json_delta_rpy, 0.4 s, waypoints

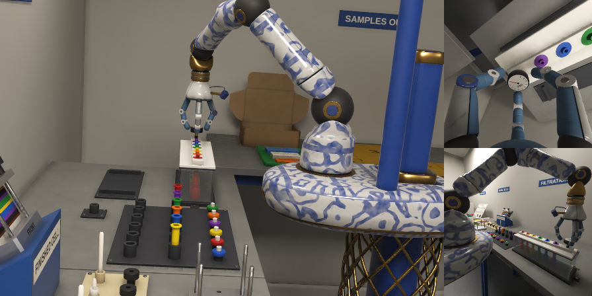R 404 -356 163, -1 0 -100, 87 50 -1, 52, tips 0 -34 147, 29 17 147, -29 17 147. Base. Camera 450 1570 512, -7 -98 -21, -100 5 7

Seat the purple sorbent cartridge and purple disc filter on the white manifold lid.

{"arm": {"position": {"x": 5.6, "y": 47.9, "z": 30.7}, "rotation": {"roll": 0.4, "pitch": 0.0, "yaw": 3.7}, "grip": 0.27, "thumb": {"thumb_x": 0.0, "thumb_y": 8.1, "thumb_z": -0.1}, "index": {"index_x": -5.9, "index_y": -4.1, "index_z": -0.1}, "middle": {"middle_x": 6.3, "middle_y": -4.1, "middle_z": -0.1}}, "base": {"forward": -0.1, "left": 0.1, "turn_left": 0.0}}
